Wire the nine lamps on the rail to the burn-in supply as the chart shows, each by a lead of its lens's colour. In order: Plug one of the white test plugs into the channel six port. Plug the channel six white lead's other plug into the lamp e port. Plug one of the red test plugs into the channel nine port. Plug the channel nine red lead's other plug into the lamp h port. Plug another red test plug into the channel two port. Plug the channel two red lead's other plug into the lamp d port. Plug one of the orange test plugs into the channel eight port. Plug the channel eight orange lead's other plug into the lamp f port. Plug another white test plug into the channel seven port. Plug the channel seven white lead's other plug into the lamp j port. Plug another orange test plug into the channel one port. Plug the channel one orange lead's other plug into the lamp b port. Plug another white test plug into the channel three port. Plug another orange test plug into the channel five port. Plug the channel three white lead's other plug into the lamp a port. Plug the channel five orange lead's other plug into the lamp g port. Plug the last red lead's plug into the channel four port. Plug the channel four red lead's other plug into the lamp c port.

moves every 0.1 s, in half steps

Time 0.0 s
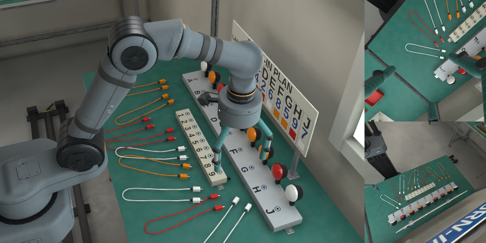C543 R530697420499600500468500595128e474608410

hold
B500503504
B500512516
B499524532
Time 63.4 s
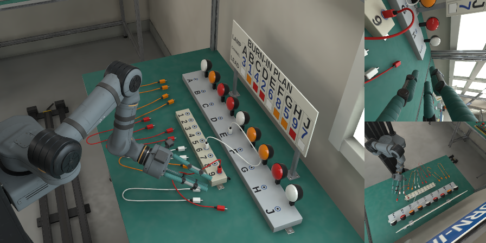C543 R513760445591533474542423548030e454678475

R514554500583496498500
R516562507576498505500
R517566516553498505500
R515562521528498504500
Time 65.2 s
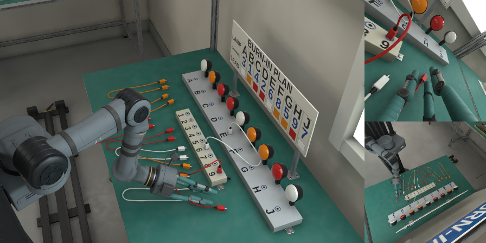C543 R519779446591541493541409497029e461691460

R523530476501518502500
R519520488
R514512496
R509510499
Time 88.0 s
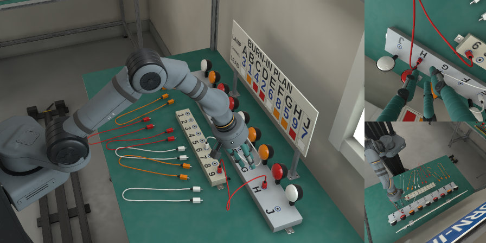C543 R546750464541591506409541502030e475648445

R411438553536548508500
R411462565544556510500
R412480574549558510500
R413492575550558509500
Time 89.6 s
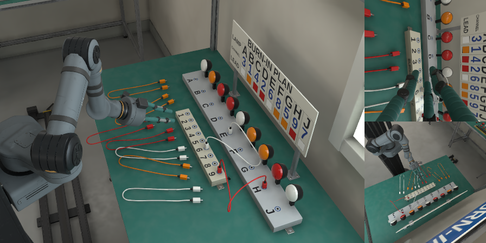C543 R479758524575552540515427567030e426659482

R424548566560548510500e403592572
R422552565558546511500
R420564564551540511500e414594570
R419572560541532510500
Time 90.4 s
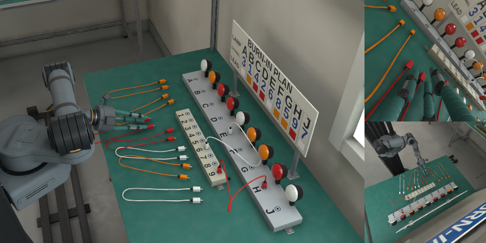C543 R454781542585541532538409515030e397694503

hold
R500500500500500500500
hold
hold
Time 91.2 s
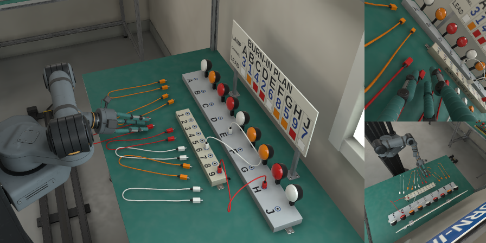C543 R455782540584542535539409516029e398694501

R510514505
R510514505
R509510504
R507508503500498500478
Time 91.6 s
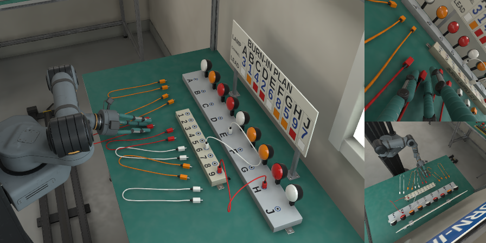C543 R457784541584542535538409516029e399697502

hold
R507508503
hold
hold
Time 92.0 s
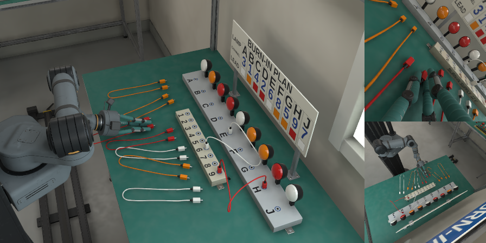C543 R457785542584541536538409516017e400698502

hold
hold
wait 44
R500498500
R500476507498492501500
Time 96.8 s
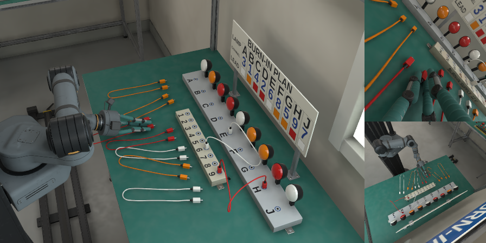C543 R457785542584542535538409516016e400697502

R499450517496480500500
R502438518491462501500
R507442515489446497500
R510448513487436494500
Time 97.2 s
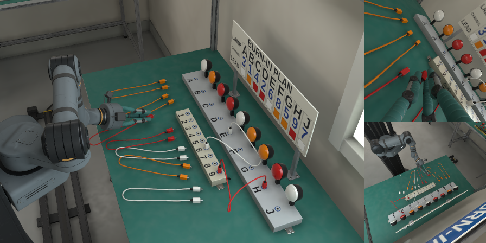C543 R458773545572544554532410531016e407683497

R514452510484434493500
R517452508481432488500
R523452507478430480500
R531450504474432476500
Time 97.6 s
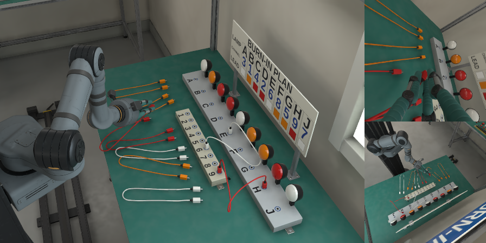C543 R462763547543548576502415553016e430668488

R540452503468434471500
R548456501460438466500
R551464499454446465500
R553474498449456463500
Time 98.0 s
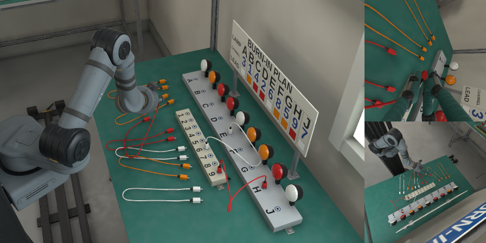C543 R471754546521563574457438565016e449650479

R554486497445464464500
R553496498442470468500
R548502501444478474500e487488525
R537506503449484478500e483516522
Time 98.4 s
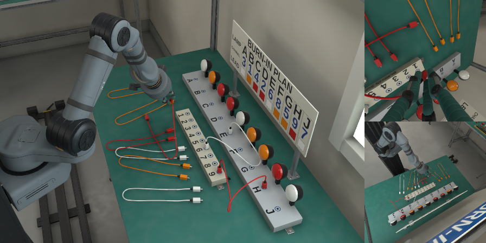C543 R482752545523585548431479569016e449641481

R532508502453486482500e490524537
R540510503452488483500e499530562
R539526506440486483500
R541538510431486484500
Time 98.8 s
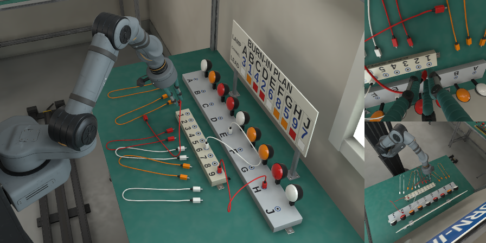C543 R490755545529594516422513562016e448647494

R541552512430488487500
R539560513444490490500
R533568512467494492500
R524560509
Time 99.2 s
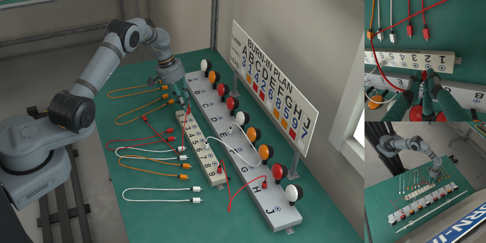C543 R498767547534592480420539545016e450668518

R512532504
hold
R497502502
hold
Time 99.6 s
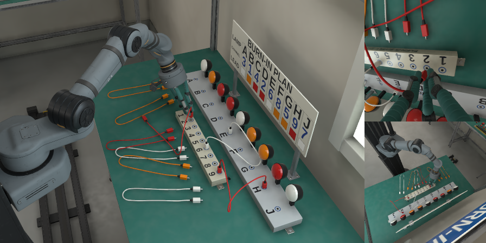C543 R500771548535591480420540545016e451672519

hold
R500502500
hold
hold
R500504500
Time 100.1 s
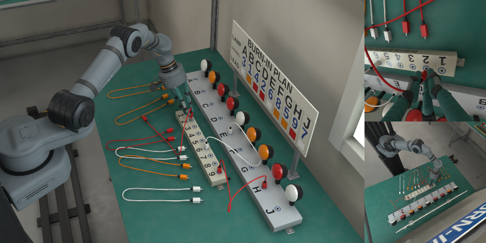C543 R500771548535592480420540545016e451672519

R499510498
R499512498
R500512500
R500510500
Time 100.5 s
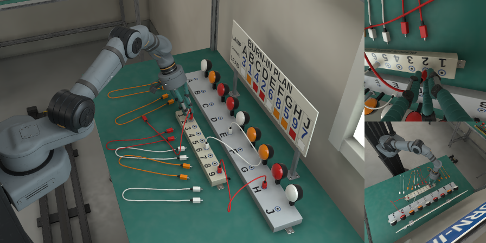C543 R500773548535591480420540545016e451673519

R500512500
R500516500
R500518500
R500522500
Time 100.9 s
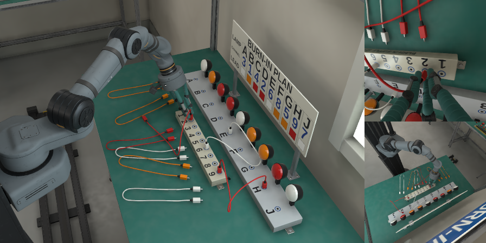C543 R500774548536591480421541545016e451674520

R500524500
R500522500
hold
hold
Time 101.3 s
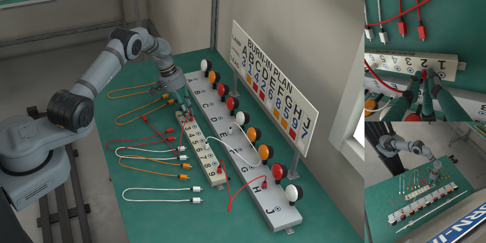C543 R500776548536591480421541545016e451675520

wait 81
R500510500
R500502500499500503513
hold
hold
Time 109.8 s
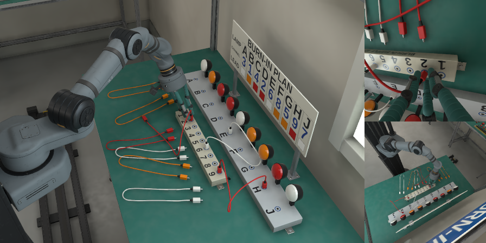C543 R500776548535591479420541545023e451675520

hold
R498494501
R492472505
R480444510
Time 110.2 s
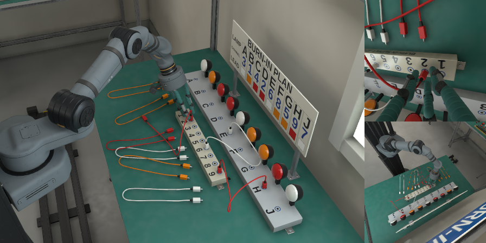C543 R499773548535591480420541545030e450673520

R465414515503500505500
R455398514507502512500
R450400507519506531500
R445414499529510550500
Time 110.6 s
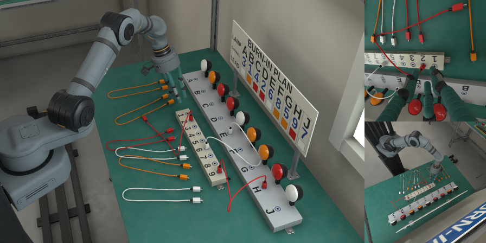C543 R490753551525596487417528549030e447657514

R439430489535512560500
R428448486538514566500
R417474481540518565500
R412496477540522560500e543490407
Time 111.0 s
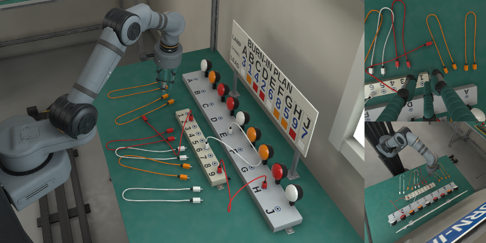C543 R474742548481597514422476558030e455646495

R421520476537524552500e538504417
R430538475537526548500
R443552481535526542500
R457562487534526533500
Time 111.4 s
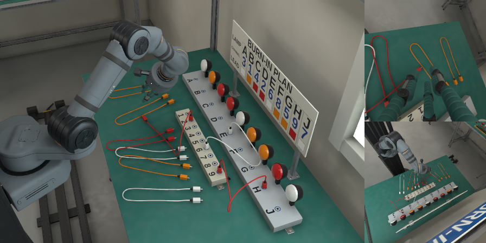C543 R458749544456578544447438558030e462649481

R469576491537526529500
R481586496539526528500
R494596506539528525500
R508602516536526520500
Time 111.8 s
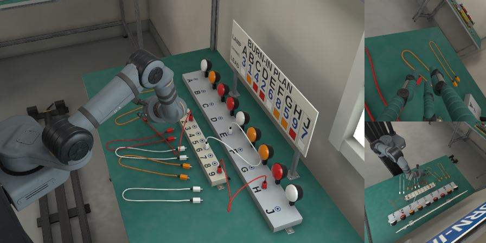C543 R454766544454553571472415545030e472673476

R514592519524516511500
R516572518509508504500
R510540513503504501500
hold
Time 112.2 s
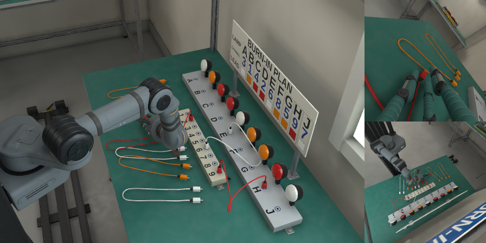C543 R456781548457542580480409537030e475694477

R502502499
hold
hold
R500502507
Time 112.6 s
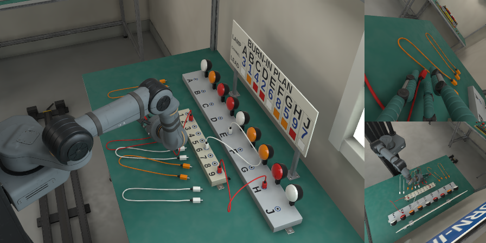C543 R457781548458542580480409537030e475694477

R497502514
R496506517
R497510514
R496512512
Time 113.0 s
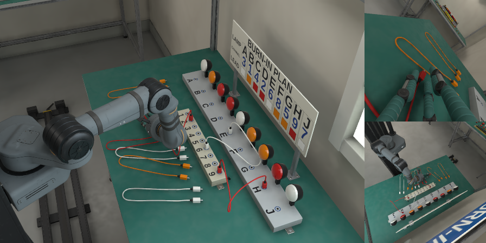C543 R456783551457542580480409537030e474696479

R496512509502500499500
R497512507
R498508504500500500478
R499510506
